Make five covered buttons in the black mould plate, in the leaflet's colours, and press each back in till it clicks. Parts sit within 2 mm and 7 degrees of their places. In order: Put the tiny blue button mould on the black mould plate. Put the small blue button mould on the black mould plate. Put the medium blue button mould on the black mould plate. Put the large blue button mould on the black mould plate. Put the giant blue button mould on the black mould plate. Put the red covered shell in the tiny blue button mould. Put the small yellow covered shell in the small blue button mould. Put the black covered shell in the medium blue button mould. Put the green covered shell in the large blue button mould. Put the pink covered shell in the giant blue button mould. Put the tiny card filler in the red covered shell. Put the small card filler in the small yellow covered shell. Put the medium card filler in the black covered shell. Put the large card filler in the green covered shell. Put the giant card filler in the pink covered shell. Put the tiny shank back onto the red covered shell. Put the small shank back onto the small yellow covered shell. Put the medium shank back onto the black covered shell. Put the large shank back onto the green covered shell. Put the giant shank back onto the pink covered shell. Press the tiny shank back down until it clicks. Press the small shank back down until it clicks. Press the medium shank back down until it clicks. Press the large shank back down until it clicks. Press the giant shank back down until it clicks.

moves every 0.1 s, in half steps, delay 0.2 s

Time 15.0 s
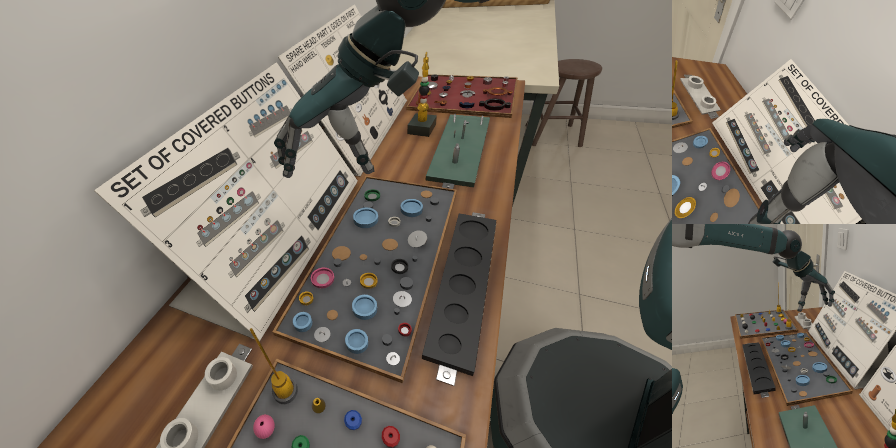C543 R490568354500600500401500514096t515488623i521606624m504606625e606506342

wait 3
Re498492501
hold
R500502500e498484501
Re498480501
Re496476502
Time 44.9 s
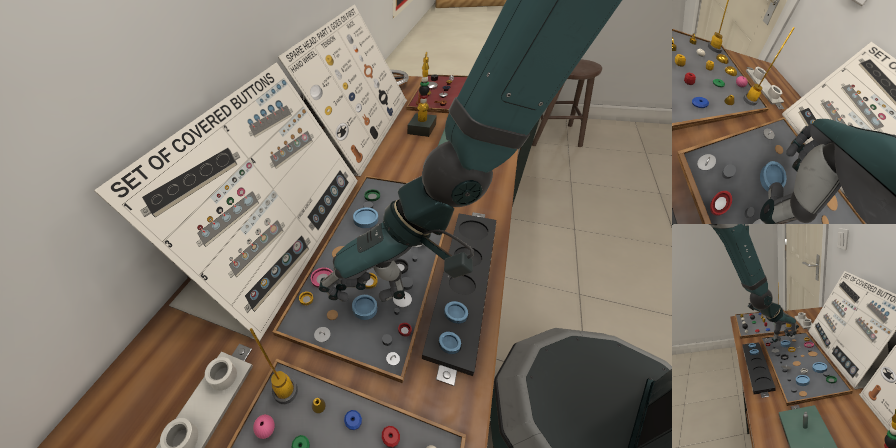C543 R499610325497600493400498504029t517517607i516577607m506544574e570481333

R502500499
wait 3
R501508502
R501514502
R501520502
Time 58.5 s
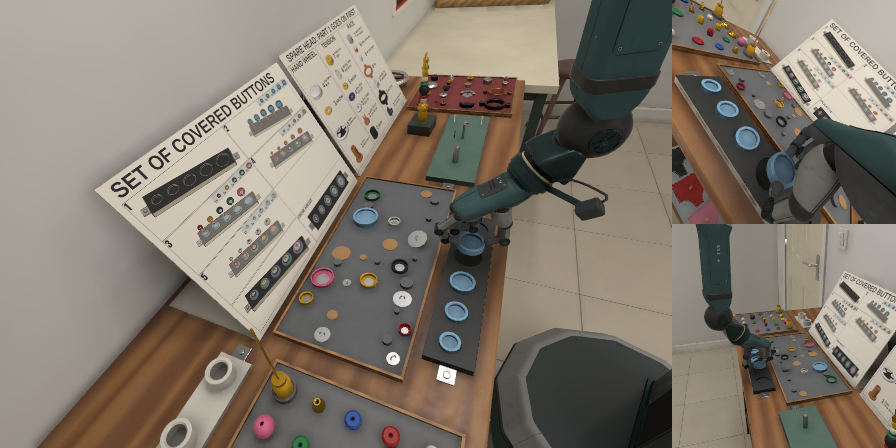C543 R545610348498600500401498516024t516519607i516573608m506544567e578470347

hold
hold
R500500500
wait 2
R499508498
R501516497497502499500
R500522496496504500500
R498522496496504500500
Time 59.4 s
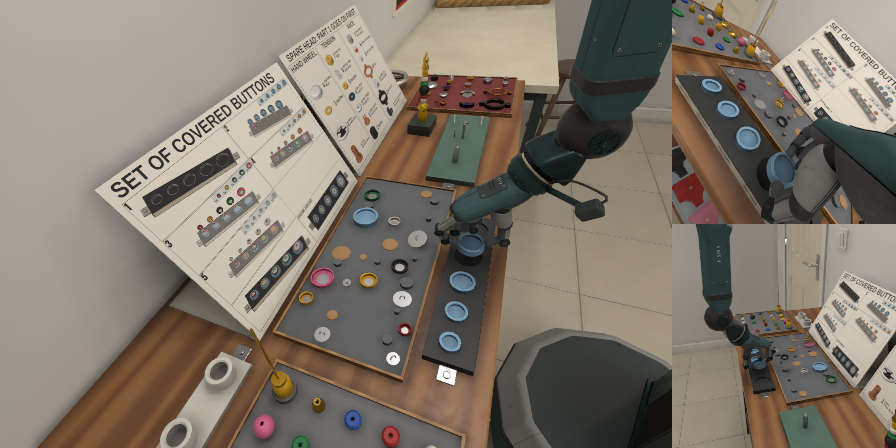C543 R545611348498600500401498515024t516519607i516573608m506544567e577471347

R497518499497504499500
R500514500
R500508500498502501500
R500504500i500498499
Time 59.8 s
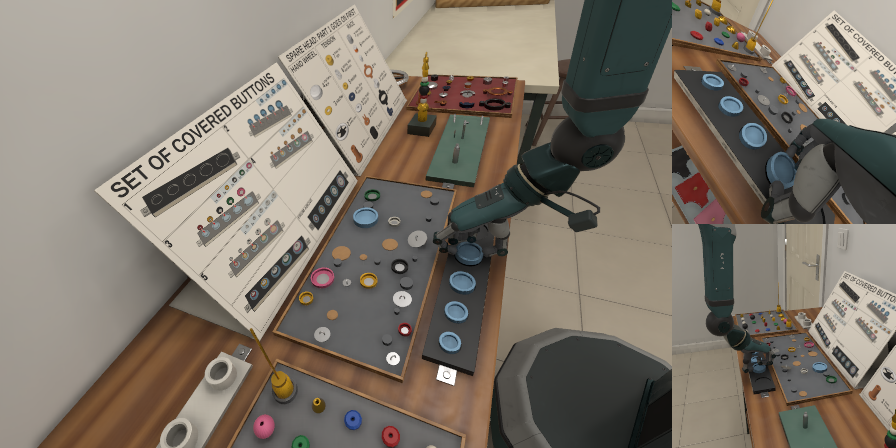C543 R544615347499600497402500518024t516519607i516573608m506544567e574475347

Rt500501500i500499500
Rt500499500i500501500
R500500500t499497501i500503500
Rt499496502i500504500
hold
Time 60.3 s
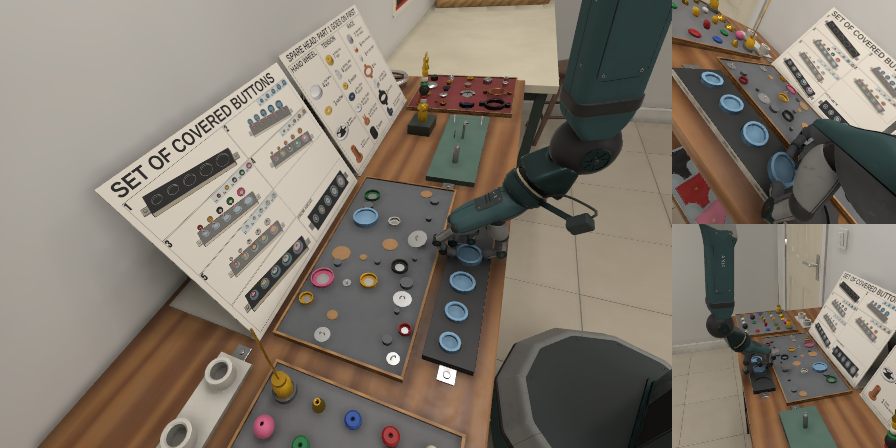C543 R544616347499600497402499519025t516519607i516574608m506544567e573476347

hold
R503502501t499497501
hold
Rt500496501
hold
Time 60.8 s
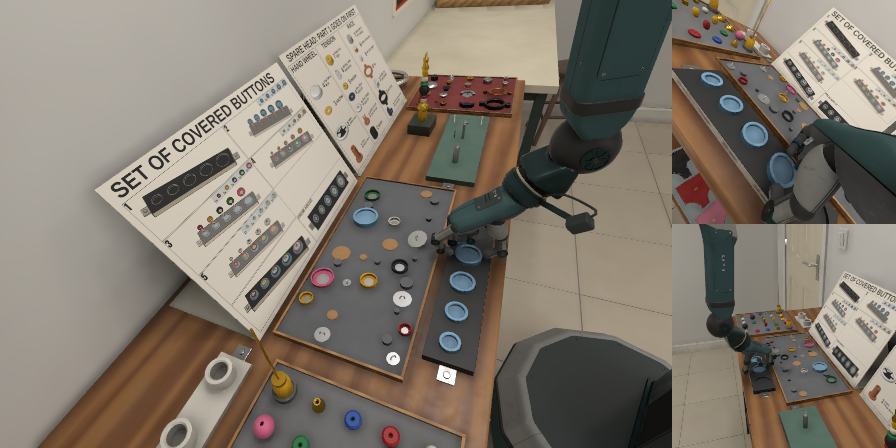C543 R544616347499600497402500519029t515517608i516578608m506544567e574475347

Rt500496502
hold
R502502499500500500500t501497502
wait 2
R502496499
R500488500
R495474504t500499500i499501500
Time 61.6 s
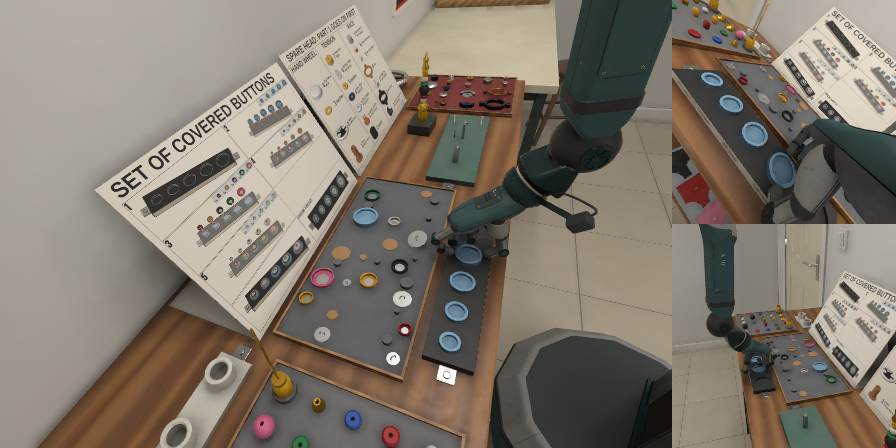C543 R544616347499600497402500519031t515515608i516578608m506544567e574475347

R489464509503498501500t499499502i499504504m500500504
R472466520506496500500m500500505
R451474533511492500500m500500505
R434486545513490501500i500500501m500500504
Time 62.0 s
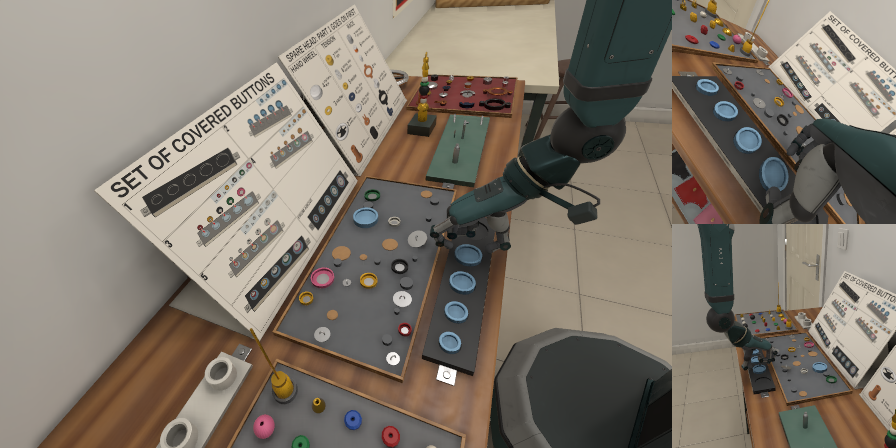C543 R543611348499600498402499519034t516513610i516579609m506544568e577471347

R426494552515488500500
R425498555517488499500
R425498555518486501500
R423498554518486501500
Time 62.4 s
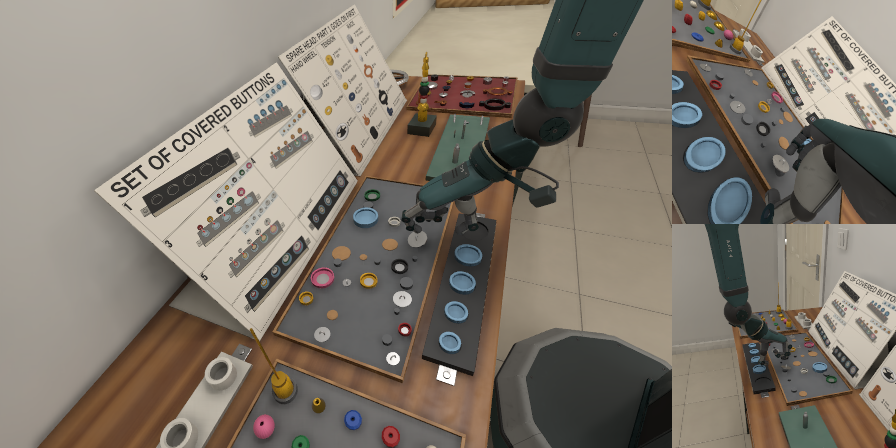C543 R531608357499600507401498512035t515512611i515581612m506544574e579469350

R425500553517486499500
R434500549515488500500
R444502543513490501500
R454504534511492500500
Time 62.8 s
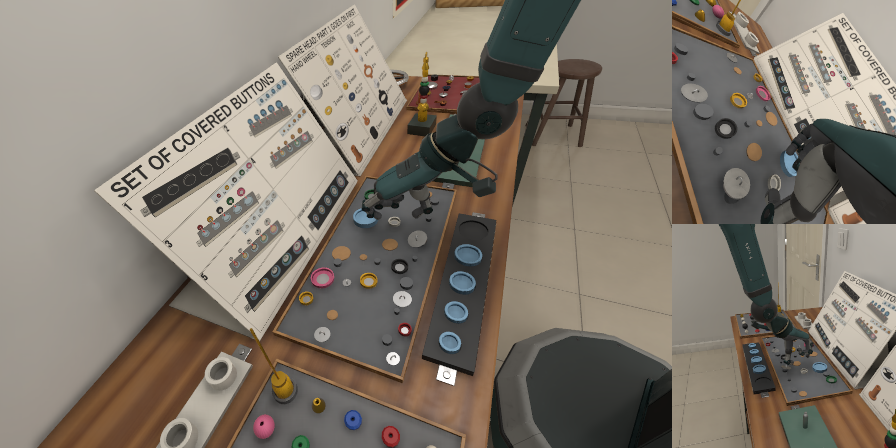C543 R515607368498598519400498501035t515512611i515581612m506544574e576474354

R465506525509492501500
R476508516
R487512510503498501500
R493510505
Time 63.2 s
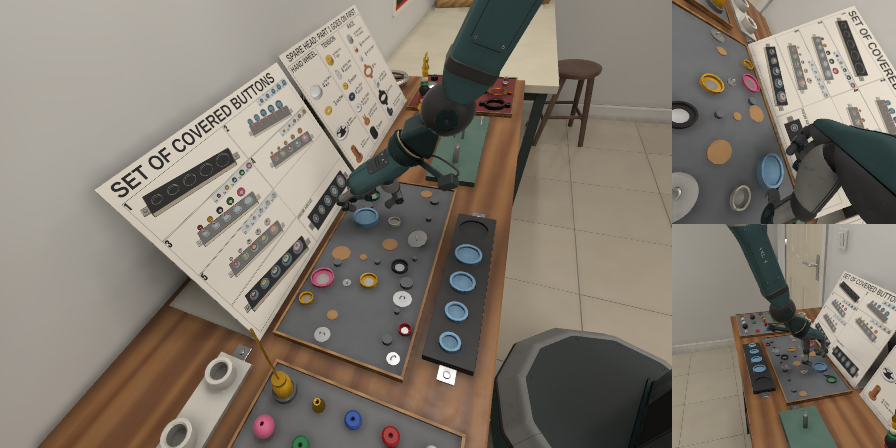C543 R505608376497596526400499494035t515512611i515581612m506544574e574479357

hold
R500502500
hold
hold
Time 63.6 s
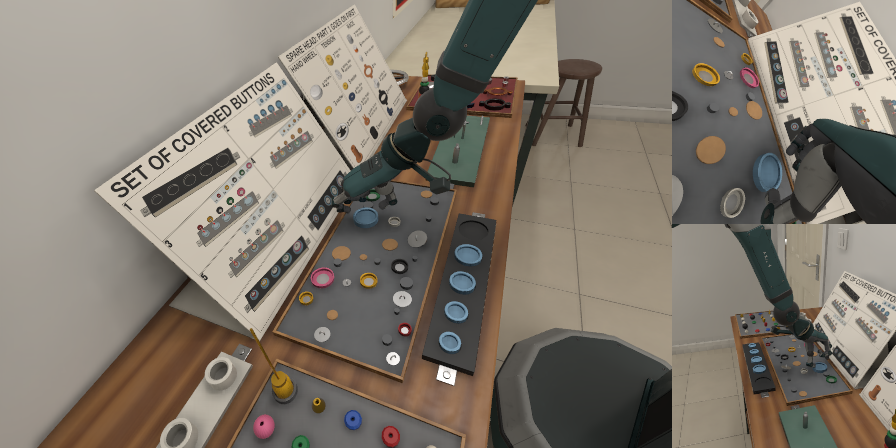C543 R502610377497596527400498494035t515512611i515581612m506544574e573481357

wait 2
R501506502
R501514502
R501522502
R501524502
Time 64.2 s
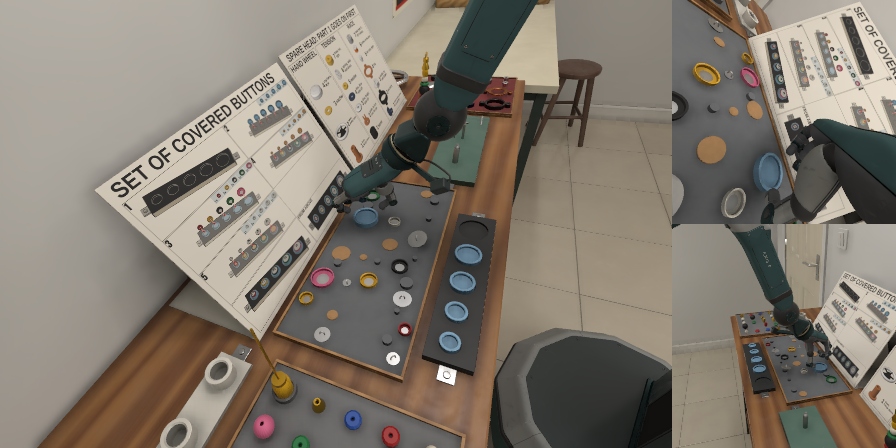C543 R503611378497596527400498494035t515512611i515581612m506544574e572482357

R503522501
R500514500
R500508500
R500506500
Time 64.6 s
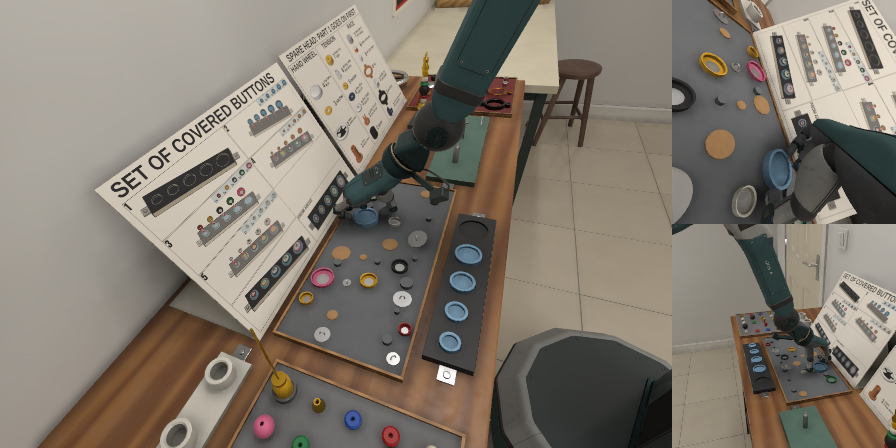C543 R503615378497596528400498494035t515512611i515581612m506544574e571485358

hold
Rt501505496i501495496
hold
hold
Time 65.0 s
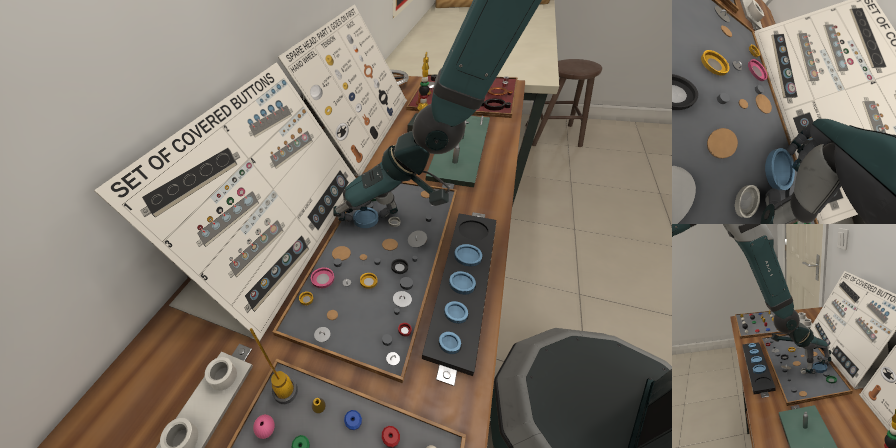C543 R503616378497596528400499494035t515512611i515581612m506544574e570486358

Rt500499500i500501500
Rt500502500i500498500m500500498
Rm500500497
Rm500500497
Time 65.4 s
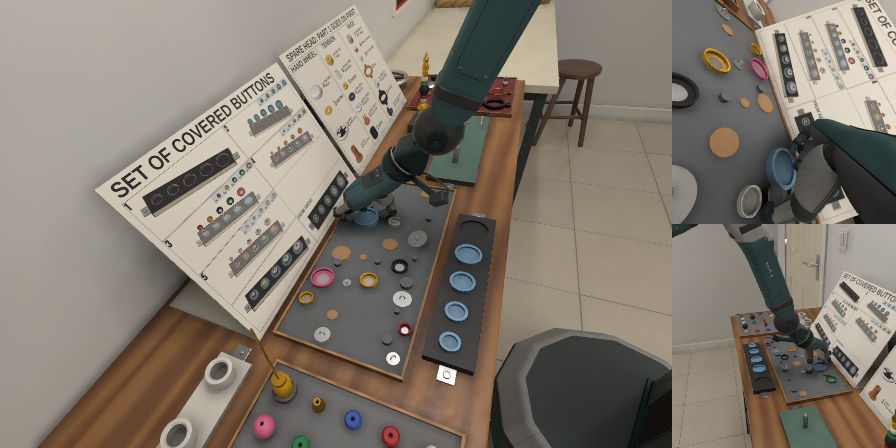C543 R503617378497596528400498494031t516515608i516578609m506544574e570486358

Rm500500497
Rm500500497
Rm500500497
Rm500500497
R500496500
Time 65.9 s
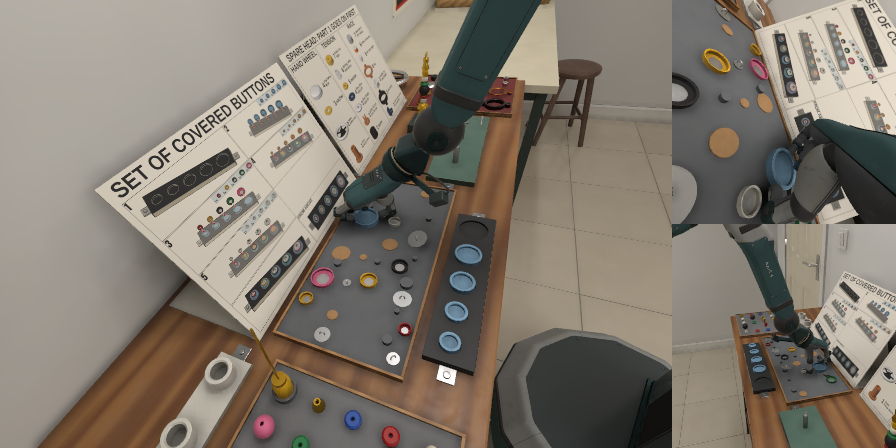C543 R503617378497596528400498494030t516516608i516577609m506544569e570486358

R502490499
R502480499
R504470498
R516466496
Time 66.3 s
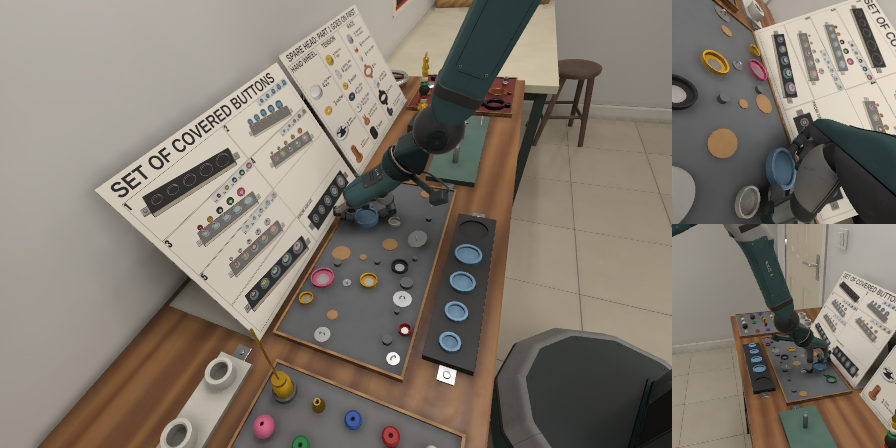C543 R503616378497596528400498494030t516516608i516577609m506544567e570485358

R533466491
R555474486
R570484480
R583494476
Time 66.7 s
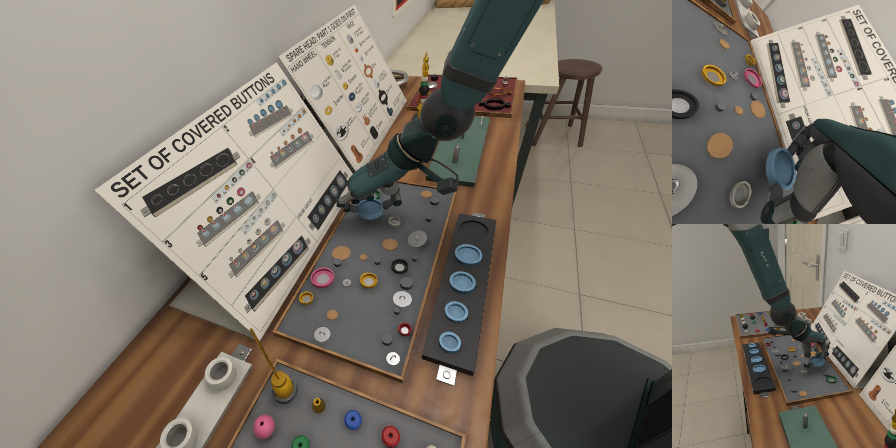C543 R506609377497596528400498494030t516516608i516577609m506544566e574479357

R593500474
R597502473
R599500472
R593500474
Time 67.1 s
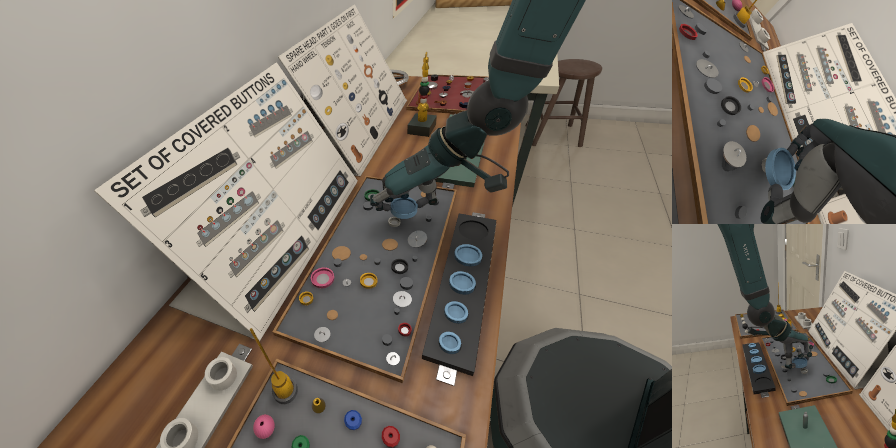C543 R523607372496596528400498494030t516516608i516577609m506544566e578472356

R581502477
R566506481
R552508485
R538512488
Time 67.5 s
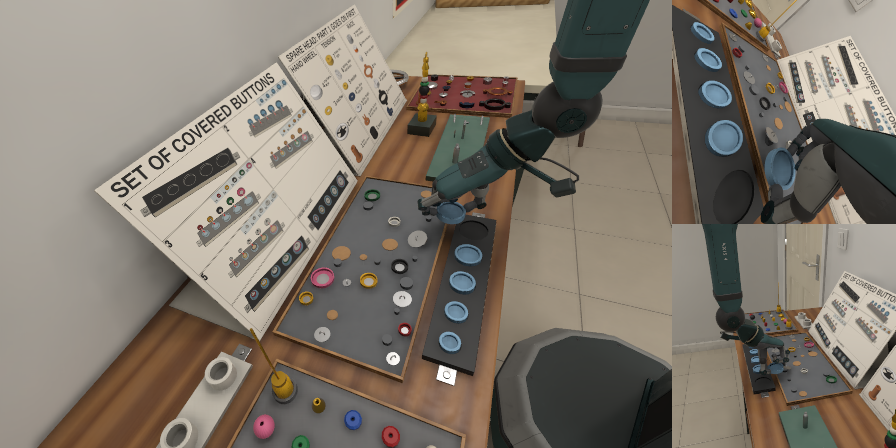C543 R542607366496596528400498494030t516516608i516577609m506544566e581468355

R526514494
R512514497
R504510500
hold
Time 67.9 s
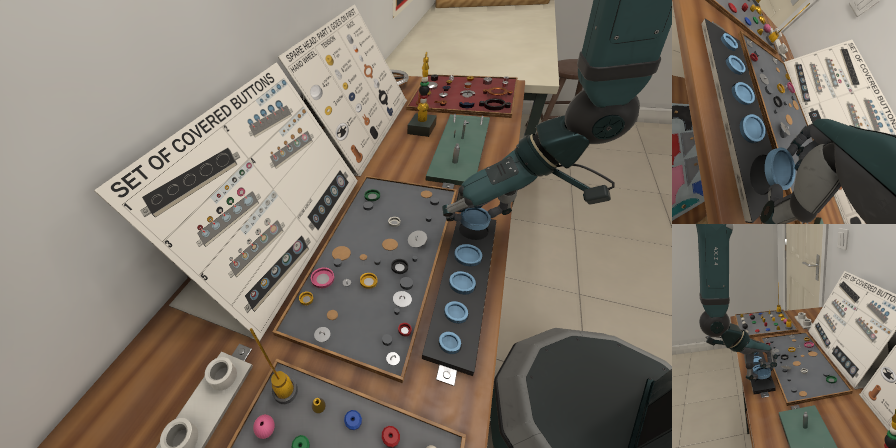C543 R551609363496596527400498493030t516516608i516577609m506544566e579470355

hold
hold
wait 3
R500506500497502499500
R499512503497504497500
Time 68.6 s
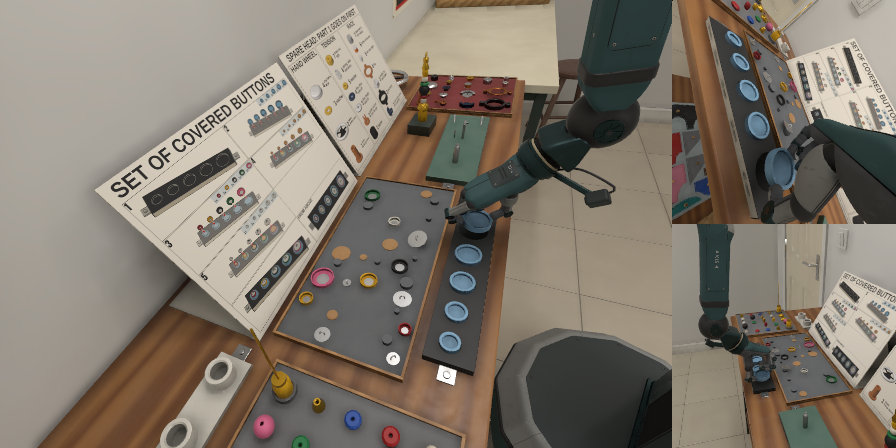C543 R551611363497596527400498494030t516516608i516577609m506544566e578471355

R497516503497506497500
R497518503495506498500
R499516503
R501512502497504499500
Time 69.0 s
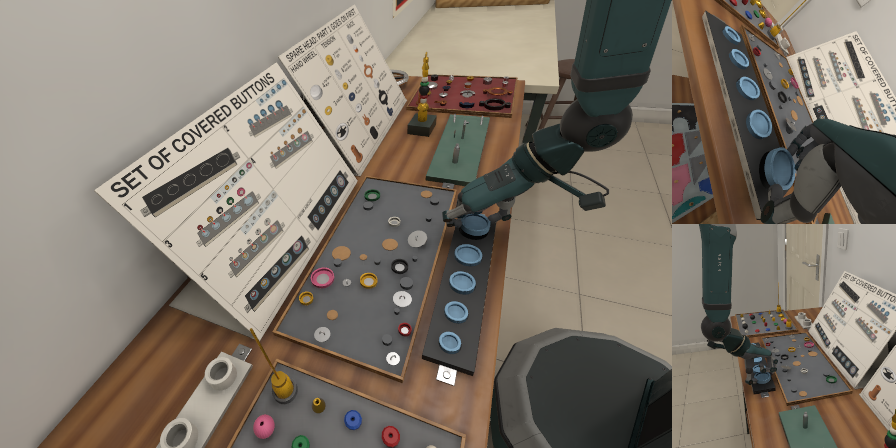C543 R551613364499597525400500497030t516516608i516577609m506544566e577473356

R500506500497502499500
Rt500501500
Ri500499500
Rt500499501i500501502
